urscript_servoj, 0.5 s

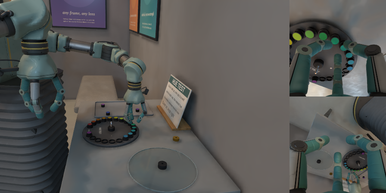R joints 96 67 -73 127 -125 135 85, 361 -321 254, 0 0 -100, -30 95 0, 39, tips 0 -28 147, 24 14 147, -24 14 147. L joints 81 17 -91 78 -129 102 27, 559 69 59, 0 0 -100, 100 -4 0, 28, tips 0 22 147, 19 -10 146, -19 -11 147. Torso joints 256. Base. Camera 676 -838 491, -7 94 -33, 99 9 5
servoj([1.6747, 1.1675, -1.2793, 2.2112, -2.1731, 2.3495, 1.4816]) # right
rq_move(184) # right
set_thumb([0.000, -0.028, 0.147]) # right
set_index([0.024, 0.014, 0.147]) # right
set_middle([-0.024, 0.014, 0.147]) # right
servoj([1.4212, 0.3037, -1.5910, 1.3564, -2.2524, 1.7745, 0.4658]) # left
rq_move(205) # left
set_thumb([0.000, 0.022, 0.147]) # left
set_index([0.019, -0.010, 0.146]) # left
set_middle([-0.019, -0.011, 0.147]) # left
set_torso([0.256])
set_base([0.000, 0.000, 0.0000])

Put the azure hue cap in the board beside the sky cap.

servoj([1.6742, 1.1694, -1.2797, 2.2108, -2.1733, 2.3488, 1.4798]) # right
servoj([1.4470, 0.5303, -1.6265, 1.3424, -2.1736, 1.7135, 0.1368]) # left
set_middle([-0.019, -0.011, 0.146]) # left
set_base([0.000, 0.000, -0.0003])
